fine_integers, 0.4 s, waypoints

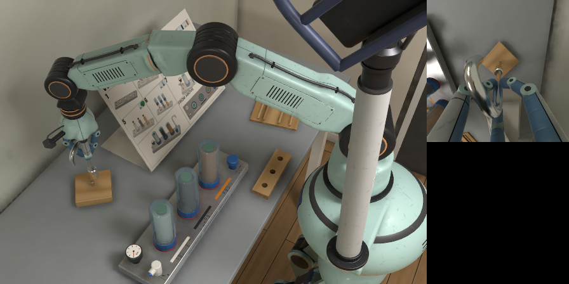R 603 256 168, -1 0 -100, 80 -60 -1, 5, tips 0 -10 147, 10 6 147, -9 5 146. Base. Camera -115 848 1189, 33 -58 -75, -87 -49 0
60338,25636,16778,-28025,-14061,82,517,0,-991,14657,993,608,14698,-900,480,14616,0,0,0

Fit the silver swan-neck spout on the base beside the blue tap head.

55942,20895,19577,-23394,-20775,15,974,0,809,13657,-1407,-892,12998,1200,-720,13116,-2,-22,0
